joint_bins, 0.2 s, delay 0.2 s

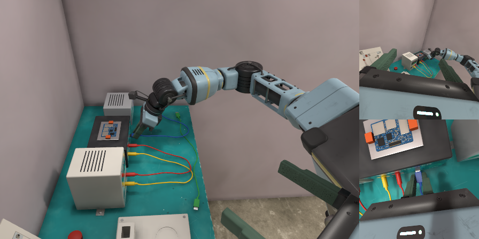R joints 80 83 -52 95 -105 58 21, 545 -565 836, 49 -6 -87, -13 -99 0, 16. L joints 120 43 -51 136 61 -48 -132, 417 10 1207, 48 -87 -7, -88 -48 -1, 110. Torso joints 333. Base. Camera 573 180 1469, -20 -77 -61, -98 21 5

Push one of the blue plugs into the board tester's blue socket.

129 126 129 126 127 129 127 0 128 128 128 128 128 128 128 255 128 128 128 128
